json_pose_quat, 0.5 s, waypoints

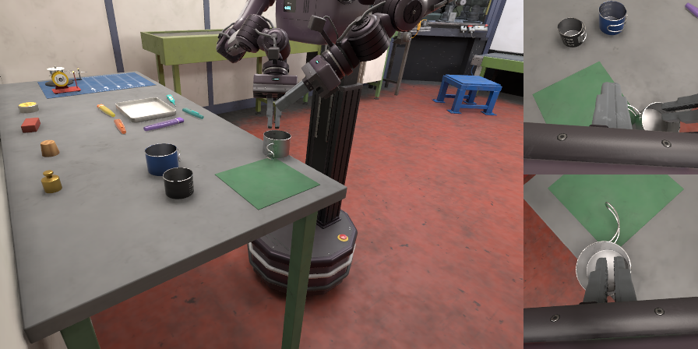R 427 265 80, 36 46 -81, 78 -62 0, 7. L 481 356 162, 62 -45 -64, -59 -81 0, 0. Camera 925 869 364, -53 -69 -48, -80 60 3
{"right": {"position": [0.427, 0.265, 0.080], "rotation": [0.133, -0.857, -0.414, -0.276], "gripper": 0.007}, "left": {"position": [0.481, 0.356, 0.162], "rotation": [0.131, 0.862, -0.280, 0.403], "gripper": 0.000}}

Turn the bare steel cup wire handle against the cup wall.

{"right": {"position": [0.425, 0.252, 0.083], "rotation": [0.110, -0.888, -0.362, -0.262], "gripper": 0.030}, "left": {"position": [0.480, 0.356, 0.162]}}
